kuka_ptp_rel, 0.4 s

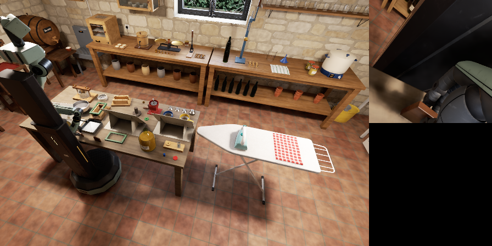R joints 72 -40 114 -15 -99 124, 41 -22 50, 24 15 -96, -92 34 -18, 7, tips 19 41 148, 31 66 150, 8 69 149, -14 48 76. Torso joints 806. Base. Camera -851 -1315 1447, 68 15 -72, 24 -97 3

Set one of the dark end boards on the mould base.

PTP_REL {A1 -0.01, A2 -1.49, A3 5.67, A4 -0.22, A5 -4.05, A6 -1.07}
GRIP(0.0)
SET_thumb({thumb_x -1.0, thumb_y -0.5, thumb_z 0.1})
SET_index({index_x -0.3, index_y -1.1, index_z -0.2})
SET_middle({middle_x 0.2, middle_y -1.0, middle_z -0.3})
SET_ring({ring_x 0.0, ring_y 1.0, ring_z -4.1})
